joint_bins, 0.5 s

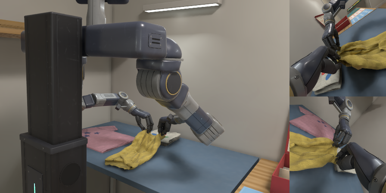R joints 8 56 -61 51 93 -50 -60, 579 101 85, 7 31 -95, 20 93 32, 0, tips 14 50 119, 17 61 126, 4 51 123, -12 51 122, -28 54 109. L joints 46 58 -69 53 107 -73 -83, 571 202 84, 8 -31 -95, -25 91 -32, 1, tips 18 -43 123, 25 -59 126, 4 -59 126, -12 -52 122, -28 -54 109. Torso joints 582. Base. Camera -479 -601 484, 78 61 -16, 62 -78 4

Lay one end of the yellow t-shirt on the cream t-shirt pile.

127 135 135 126 130 126 131 0 128 128 128 128 128 128 128 128 128 128 128 128 128 128 128 129 135 133 127 135 127 134 0 128 128 128 128 128 128 128 128 128 128 128 128 128 129 128 128 128 128 128
